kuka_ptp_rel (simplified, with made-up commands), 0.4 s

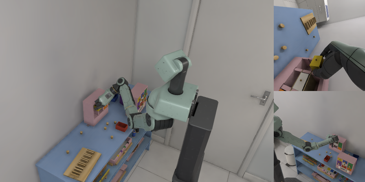R joints 49 41 68 55 -106 -132, 636 -361 191, 64 -4 -76, 6 100 0, 28, tips 19 24 148, 19 89 150, 8 54 76, -14 51 68. Torso joints 666. Base. Camera -113 918 1375, 27 -77 -57, -92 -38 8

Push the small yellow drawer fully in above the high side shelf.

GRIP(30.1)
SET_thumb({thumb_x -1.0, thumb_y -18.6, thumb_z 3.5})
SET_index({index_x -2.3, index_y 18.1, index_z 3.5})
